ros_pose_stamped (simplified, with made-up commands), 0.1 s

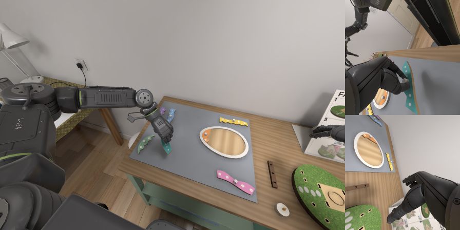R 481 -348 219, 24 -25 -94, 81 58 5, 81, tips 13 -10 103, 18 89 104, 3 90 105, -11 90 102, -24 88 86. L 419 168 90, 13 -12 -98, 51 86 -4, 4, tips 13 -26 104, 13 -48 105, 5 -37 61, -8 -34 54, -18 -33 48. Base. Camera 129 27 563, 67 24 -71, 34 -94 0
right_pose: {position: {x: 0.4813, y: -0.3479, z: 0.2190}, orientation: {x: 0.454, y: 0.873, z: -0.058, w: 0.166}}
right_gripper: {position: 0.0806}
right_thumb: {thumb_x: 0.0127, thumb_y: -0.0104, thumb_z: 0.1033}
right_index: {index_x: 0.0177, index_y: 0.0890, index_z: 0.1043}
right_middle: {middle_x: 0.0033, middle_y: 0.0896, middle_z: 0.1053}
right_ring: {ring_x: -0.0105, ring_y: 0.0899, ring_z: 0.1022}
right_little: {little_x: -0.0236, little_y: 0.0879, little_z: 0.0857}
left_pose: {position: {x: 0.4185, y: 0.1678, z: 0.0896}, orientation: {x: 0.264, y: 0.960, z: -0.043, w: 0.078}}
left_gripper: {position: 0.0038}
left_thumb: {thumb_x: 0.0127, thumb_y: -0.0259, thumb_z: 0.1043}
left_index: {index_x: 0.0134, index_y: -0.0479, index_z: 0.1052}
left_middle: {middle_x: 0.0053, middle_y: -0.0367, middle_z: 0.0606}
left_ring: {ring_x: -0.0084, ring_y: -0.0338, ring_z: 0.0535}
left_little: {little_x: -0.0179, little_y: -0.0330, little_z: 0.0481}
base: {forward: 0.0000, left: 0.0000, turn_left: 0.000}

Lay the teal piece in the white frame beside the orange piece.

right_pose: {position: {x: 0.4812, y: -0.3479, z: 0.2189}, orientation: {x: 0.454, y: 0.873, z: -0.057, w: 0.166}}
right_thumb: {thumb_x: 0.0125, thumb_y: -0.0103, thumb_z: 0.1033}
right_ring: {ring_x: -0.0106, ring_y: 0.0899, ring_z: 0.1022}
left_pose: {position: {x: 0.4371, y: 0.1414, z: 0.0911}, orientation: {x: 0.111, y: 0.990, z: -0.033, w: 0.086}}
left_gripper: {position: 0.0004}
left_thumb: {thumb_x: 0.0129, thumb_y: -0.0281, thumb_z: 0.1037}
left_index: {index_x: 0.0136, index_y: -0.0461, index_z: 0.1050}
left_middle: {middle_x: 0.0053, middle_y: -0.0366, middle_z: 0.0604}
left_ring: {ring_x: -0.0085, ring_y: -0.0339, ring_z: 0.0534}
left_little: {little_x: -0.0176, little_y: -0.0329, little_z: 0.0480}
base: {forward: -0.0002, left: -0.0002, turn_left: 0.000}
